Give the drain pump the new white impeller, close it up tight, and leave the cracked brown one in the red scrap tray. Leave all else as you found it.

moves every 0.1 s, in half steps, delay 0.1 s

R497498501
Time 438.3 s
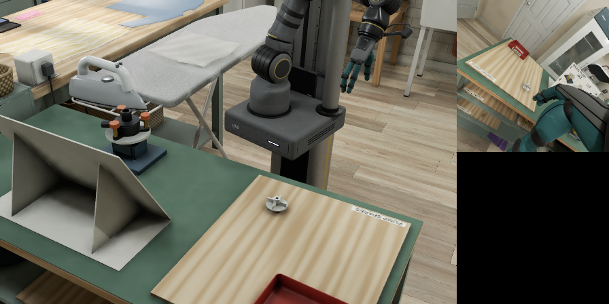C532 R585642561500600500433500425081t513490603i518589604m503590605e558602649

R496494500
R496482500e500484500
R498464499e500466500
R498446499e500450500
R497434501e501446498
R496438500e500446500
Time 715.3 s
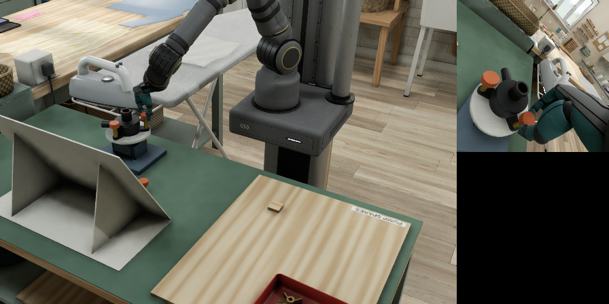C532 R446669566500600500458500591011t512523604i513554605m506538552e511584588

R502500501500632500500
R502500501500632500500
R500498500501620498500e437556483
R501498498501598498500
R501498498501568498500
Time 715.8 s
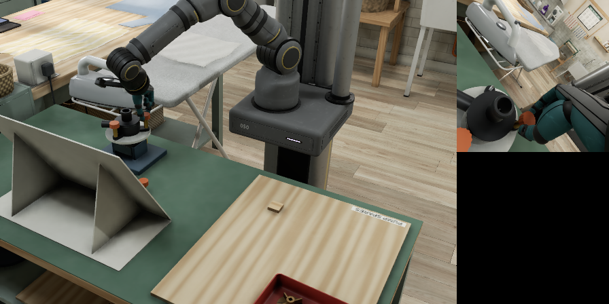C532 R446669566500600500546500589011t512523604i513554605m506538552e498595582

R501498498500536500500
hold
R500498500
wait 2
Rt501507498i501493498
R500498500500494500500t501500500i500500501
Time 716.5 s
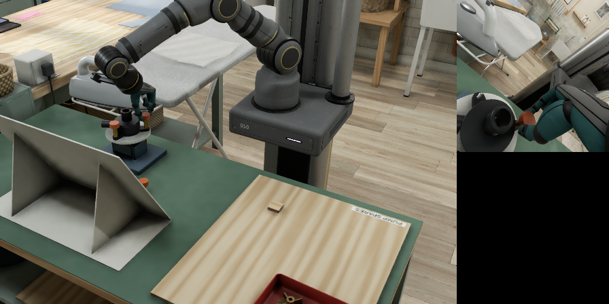C532 R446669566500600500560500580011t512522604i513555605m506538552e496597582

R500498500500476500500t500499500i500501500
R500500500500452500500t500499500i500501500
R500500500500420500500t500498500i500502499
R500500500500394500500t500497500i500503500
R500498500500376500500t500496500i500503500
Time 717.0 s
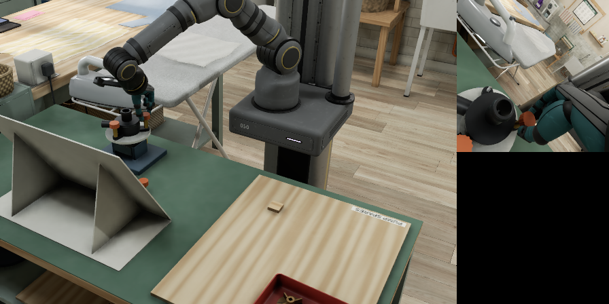C532 R446669566500600500524500597016t512520604i512558605m506538552e501592582

R500498500500368500500t500498500i500503500m500500501
R500498500500366500500m500499505
R500498500502366501500t500501500i500501500
R500498500502368501500m500500505
R500500500500368500500m500500505
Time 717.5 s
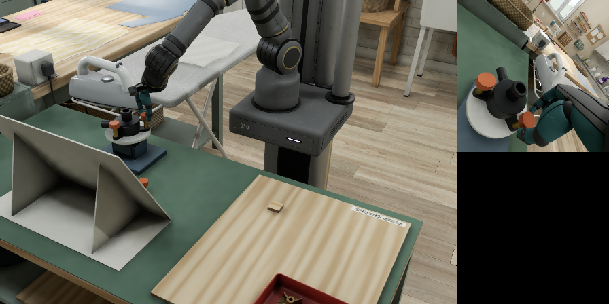C532 R446669566500600500440500580018t512518604i512561605m506537557e513582589

R500500500500368500500
R500500500500372500500m499499503
R500498500500394500500m499500502
R498498499498420499500
R496498498498440499500m500500501
